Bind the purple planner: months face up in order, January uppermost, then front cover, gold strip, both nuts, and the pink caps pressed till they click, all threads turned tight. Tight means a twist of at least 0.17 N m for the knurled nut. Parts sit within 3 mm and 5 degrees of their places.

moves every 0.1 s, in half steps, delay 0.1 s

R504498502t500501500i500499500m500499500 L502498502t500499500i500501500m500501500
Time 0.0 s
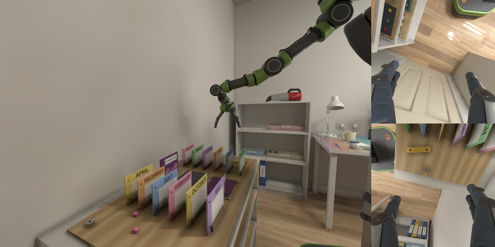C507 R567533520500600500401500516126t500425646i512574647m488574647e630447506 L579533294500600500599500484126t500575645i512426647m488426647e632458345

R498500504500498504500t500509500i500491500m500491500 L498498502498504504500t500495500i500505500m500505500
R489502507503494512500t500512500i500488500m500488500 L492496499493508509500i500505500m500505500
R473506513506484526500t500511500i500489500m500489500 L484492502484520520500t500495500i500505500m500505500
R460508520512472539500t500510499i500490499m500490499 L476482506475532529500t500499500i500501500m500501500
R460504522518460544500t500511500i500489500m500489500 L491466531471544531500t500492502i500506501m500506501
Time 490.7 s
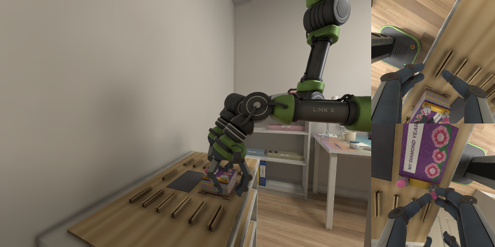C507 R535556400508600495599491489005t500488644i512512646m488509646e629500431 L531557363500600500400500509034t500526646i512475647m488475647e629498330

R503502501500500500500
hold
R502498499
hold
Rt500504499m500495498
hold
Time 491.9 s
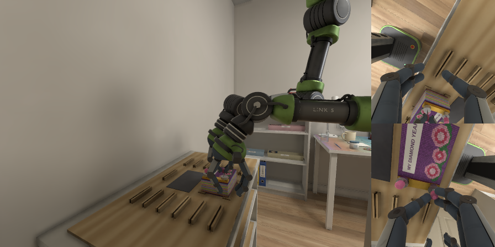C507 R535557400509599495599491489005t500488645i512511646m488509646e629500431 L531557363500600500400500509034t500526646i512475647m488475647e629498330

R503506501
R504506500
R504506500
R503506501
R502504499
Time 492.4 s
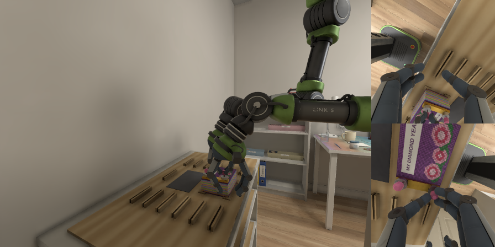C507 R535559401509599495599491489005t500488645i512511646m488509646e629500431 L531557363500600500400500509034t500526646i512475647m488475647e629498330

hold
hold
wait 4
Rt500509496i500491496m500494497
R503500501t500508497i500493497m500495498
Rt500502499i500498499m500498499
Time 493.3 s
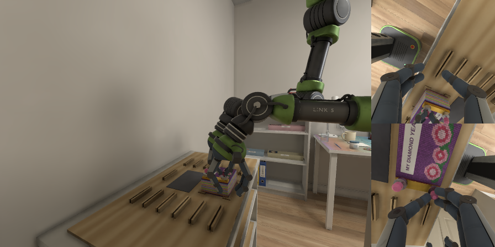C507 R535559400509599495599491489005t500488644i512511646m488508645e629500431 L531557363500600500400500509034t500526646i512475647m488475647e629498330

R503500501500502500500t500499500i500501500m500501500
Rt500497500i500502500m500503500
Rt500497500i500503500m500503500
Ri500502500
R503498501501500502500
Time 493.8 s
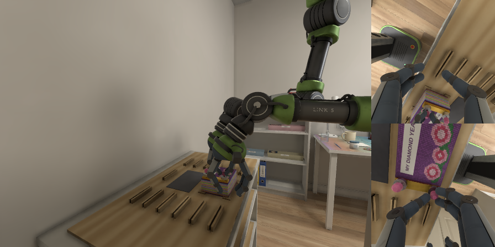C507 R535560400509599495599491488009t500486644i512513646m488511645e629500431 L531557363500600500400500509034t500526646i512475647m488475647e629498330

R502494499503498507500m500503500
R504490498508498514500t500499501m500504501
R504482498509498516500i500501501
R504476500508500512500t500502501i500498501m500498501
R504476500503500507500t500504501i500497501m500496501
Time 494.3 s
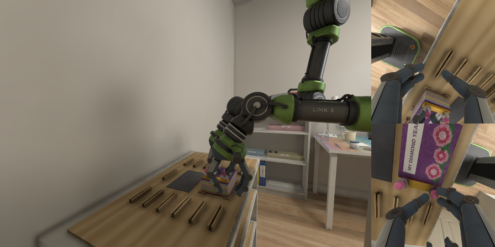C507 R535558400503600499599497489014t500484645i512515646m488515646e631501431 L531557363500600500400500509034t500526646i512475647m488475647e629498330

R506482499t500505500i500495500m500495500
R509488500t500505500i500495500m500494500
R511492499t500506500i500495500m500494500
R509496500t500505500i500495500m500495500
Rt500505500i500495500m500496500
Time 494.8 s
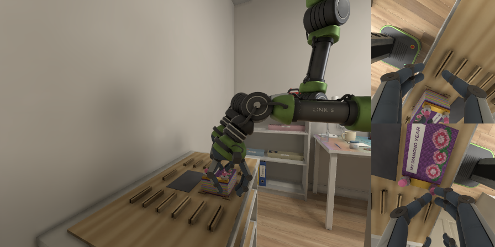C507 R536555400500600500599500489001t500490646i512510647m488508647e633501431 L531557363500600500400500509034t500526646i512475647m488475647e629498330

Rt500508496i500493497m500493497
R503500501t500518490i500485493m500485493
Rt500525484i500480489m500479488
Rt500521487i500483491m500482490
Rt500514493i500489495m500488494
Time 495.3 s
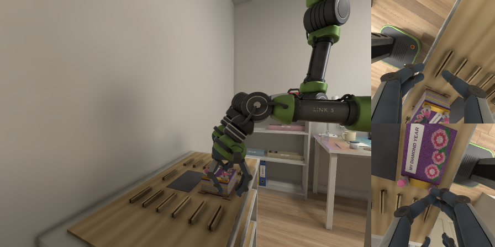C507 R536555400500600500599500489000t500498643i512502645m488502645e634502432 L531557363500600500400500509034t500526646i512475647m488475647e629498330

Rt500506496i500495497m500494497
Rt500500499i500499500m500499500
Rt500498501i500502501m500501501
Rt500498501
Ri500501500
hold
R502500499
R502502499m500500499
R500504500
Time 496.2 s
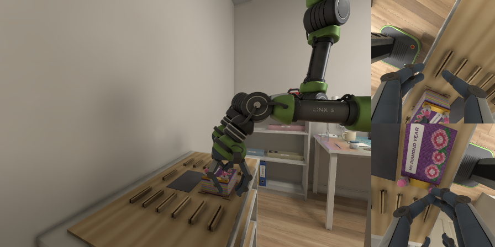C507 R536555400500600500599500489000t500496644i512504646m488503647e634502432 L531557363500600500400500509034t500526646i512475647m488475647e629498330

R500506500
R498510501
R498514501
R496520502
R496526502t500504498i500496498m500495498
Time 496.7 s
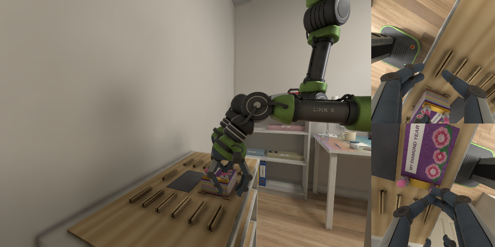C507 R536556400500600500599500489000t500497643i512505646m488504646e633501431 L531557363500600500400500509034t500526646i512475647m488475647e629498330

R498532501t500515491i500486493m500486493
R501530502t500523485i500479489m500478488
Rt500519488i500485492m500483491
Rt500515492i500489495m500487493
Rt500511496i500493498m500491496
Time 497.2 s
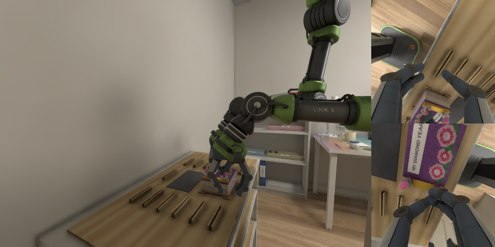C507 R533559401499600500599501489000t500500641i512500643m488500644e631501431 L531557363500600500400500509034t500526646i512475647m488475647e629498330

Rt500507498i500496499m500493497
Rt500504500i500499500m500496499
Rt500501501i500501501m500499500
hold
hold
